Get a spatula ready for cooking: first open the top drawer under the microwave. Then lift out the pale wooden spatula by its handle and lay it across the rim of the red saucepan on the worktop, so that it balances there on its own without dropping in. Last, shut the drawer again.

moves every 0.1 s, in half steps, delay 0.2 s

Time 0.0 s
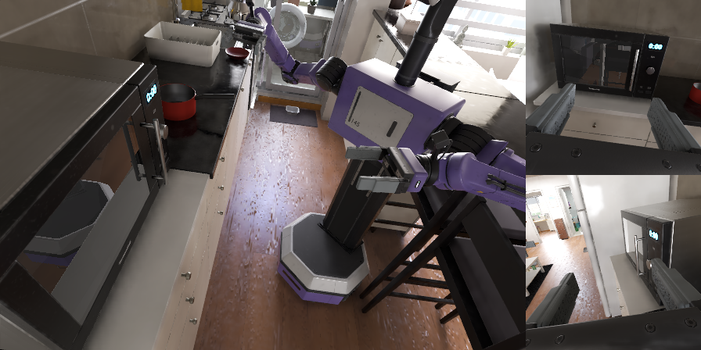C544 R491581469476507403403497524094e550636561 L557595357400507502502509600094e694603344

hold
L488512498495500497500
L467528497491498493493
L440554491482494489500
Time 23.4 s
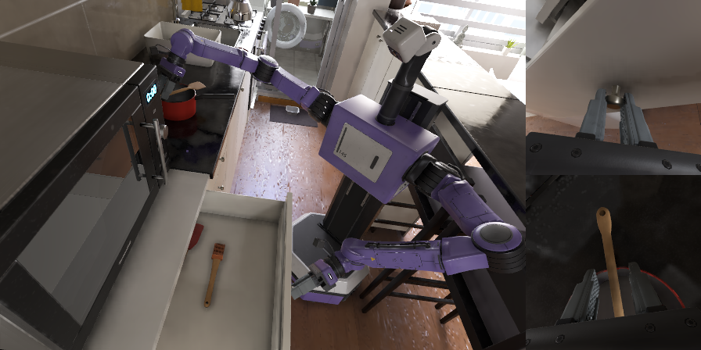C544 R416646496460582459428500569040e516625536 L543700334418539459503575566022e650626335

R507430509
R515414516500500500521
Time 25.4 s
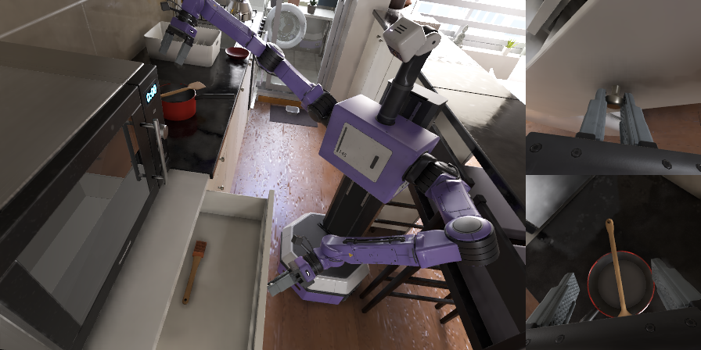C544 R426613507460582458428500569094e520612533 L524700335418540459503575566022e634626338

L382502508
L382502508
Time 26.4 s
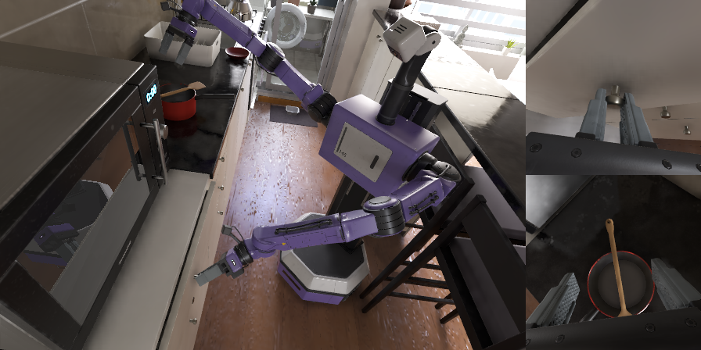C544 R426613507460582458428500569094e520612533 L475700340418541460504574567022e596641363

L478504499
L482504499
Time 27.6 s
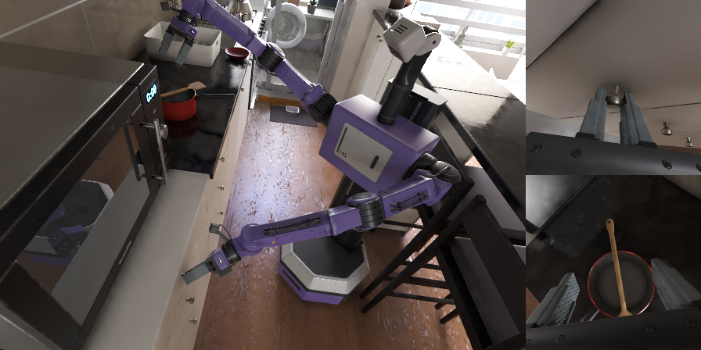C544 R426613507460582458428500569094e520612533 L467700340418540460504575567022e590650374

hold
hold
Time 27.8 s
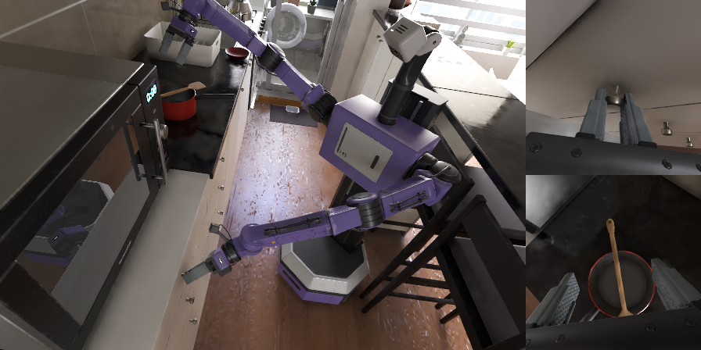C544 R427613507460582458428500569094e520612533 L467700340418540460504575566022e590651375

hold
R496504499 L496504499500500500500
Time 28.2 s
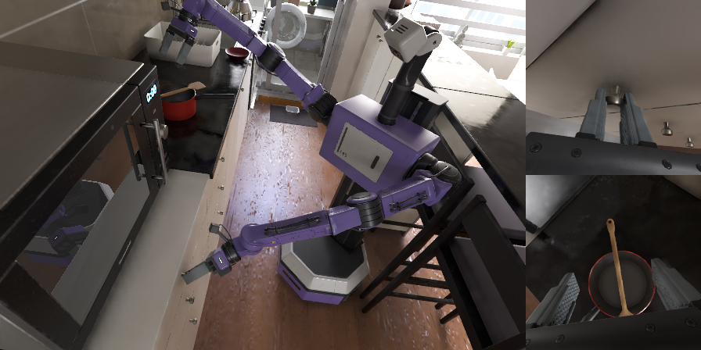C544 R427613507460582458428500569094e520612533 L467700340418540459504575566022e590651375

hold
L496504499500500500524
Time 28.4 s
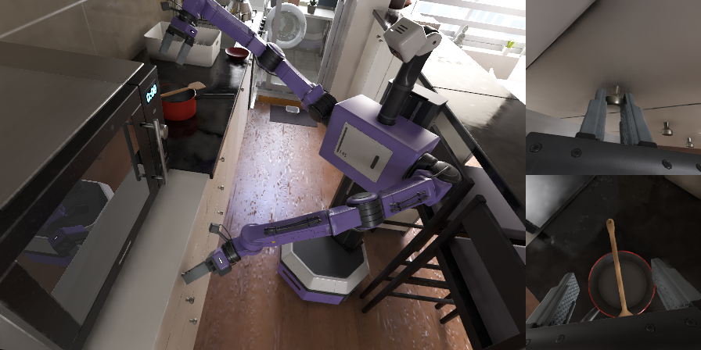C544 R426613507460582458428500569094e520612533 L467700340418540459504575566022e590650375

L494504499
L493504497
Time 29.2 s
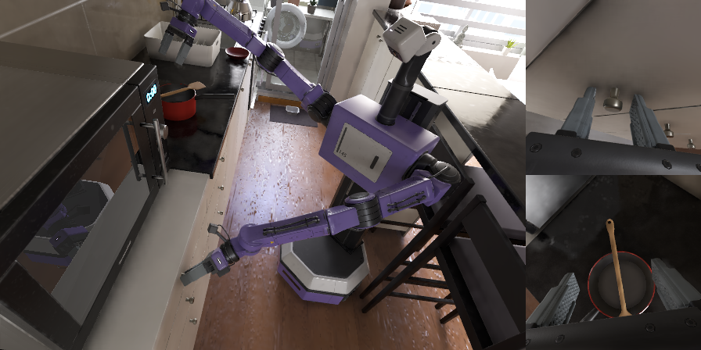C544 R426613507460582458428500569094e520612533 L466701340418540459504575566046e589652376

L518498501
L539496502500500500503
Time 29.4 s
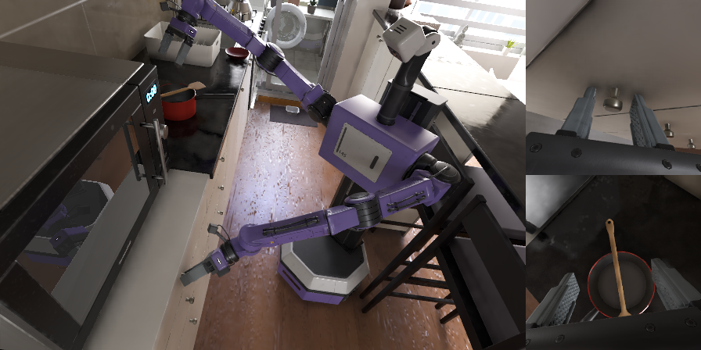C544 R426614507460582458428500569094e520612533 L466701340418540459504575566046e589652376

L564488506
L583482512500500500524
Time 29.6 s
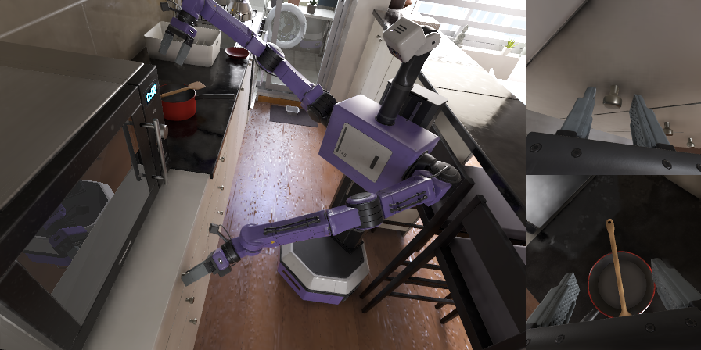C544 R426614507460582458428500569094e520612533 L468701340418540459504575566046e590650374

L596474520
L599468527500500500517
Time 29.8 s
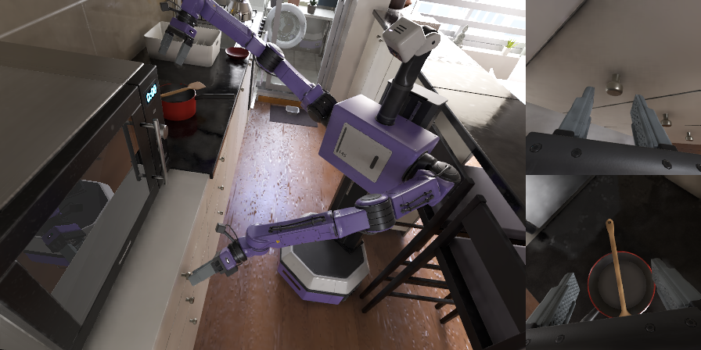C544 R426614507460582458428500569094e520612533 L473700341418540459504575565063e593644368

L594466530
L586468531502500500508
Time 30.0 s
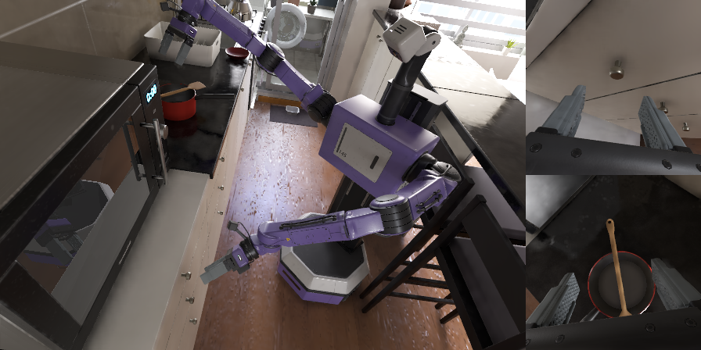C544 R426614507460582458428500569094e520612533 L482697343418539459503576565084e598636361

L569474526
L552480520
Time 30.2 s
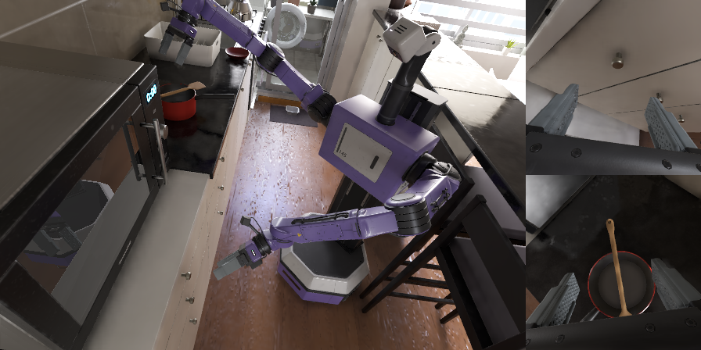C544 R426614507460582458428500569094e520612533 L491694345418539459503576565094e604629356

L530488512
L515494504
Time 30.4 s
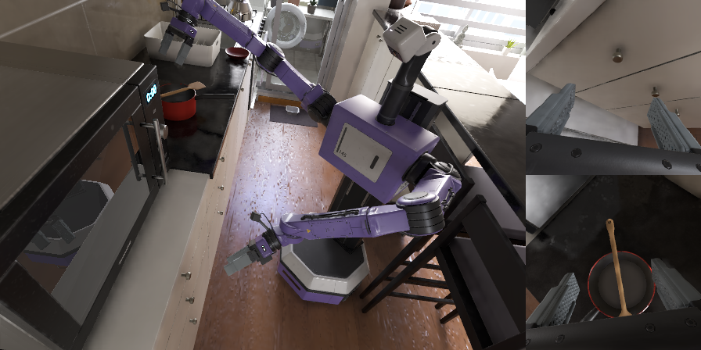C544 R426613507460582458428500569094e520612533 L498691348418539459503575566094e610622352

hold
hold
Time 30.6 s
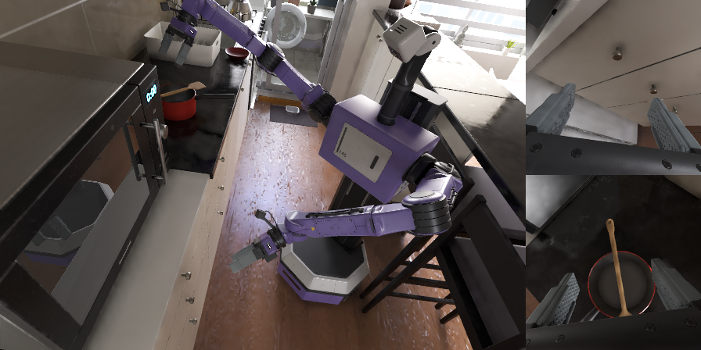C544 R426614507460582458428500569094e520612533 L499691349418540459503575566094e611621352

hold
hold
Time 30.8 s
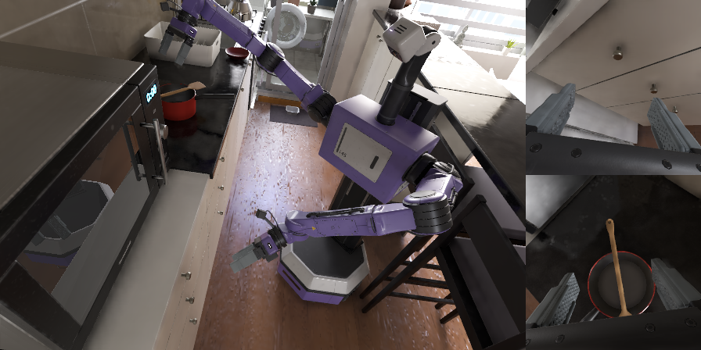C544 R426614507460582458428500569094e520612533 L500691349418540459503575566094e611621352

hold
hold
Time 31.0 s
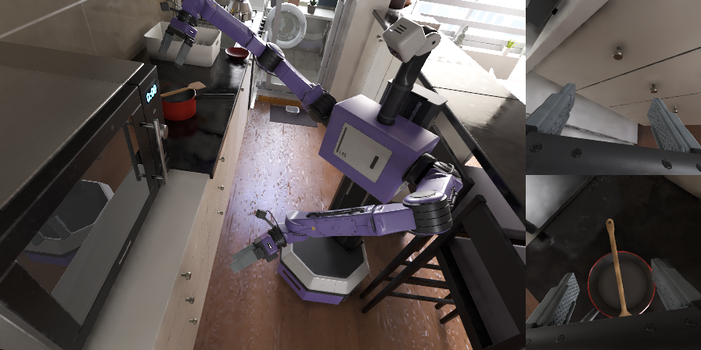C544 R426614507460582458428500569094e520612533 L500691349418540459503575566094e611621352

hold
hold
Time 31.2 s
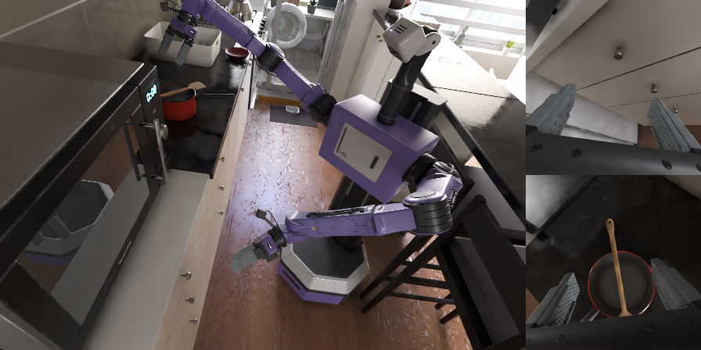C544 R426614507460582458428500569094e520612533 L500691349418540459503575566094e611621352

hold
hold
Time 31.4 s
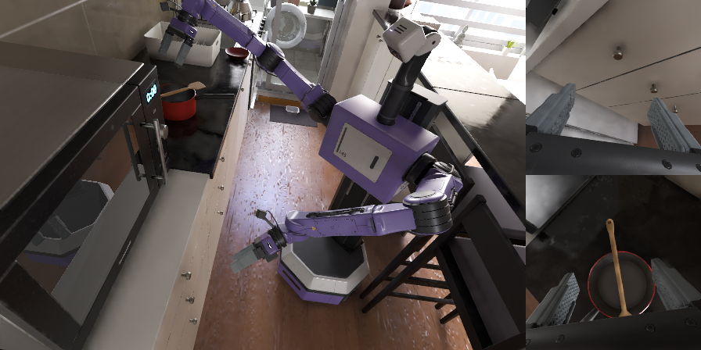C544 R426614507460582458428500569094e520612533 L500691349418540459503575566094e611621352

done
